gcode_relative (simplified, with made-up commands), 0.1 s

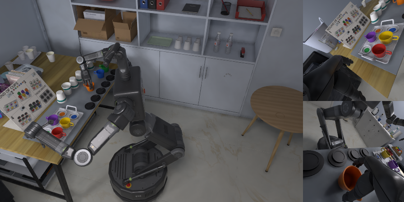R 384 -462 810, 0 0 -100, -34 94 0, 89, tips 15 -6 124, 24 99 125, 7 98 125, -10 40 66, -21 39 60. L 570 248 935, 0 0 -100, -65 76 0, 96, tips 15 12 123, 21 -106 124, 4 -106 125, -13 -107 122, -28 -104 102. Base. Camera -85 1235 2094, -3 -75 -66, -100 5 -1

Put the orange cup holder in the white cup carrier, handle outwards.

T1 G91 G1 X0.0 Y0.0 Z0.0 A0.0 B0.0 C0.0 S88.8
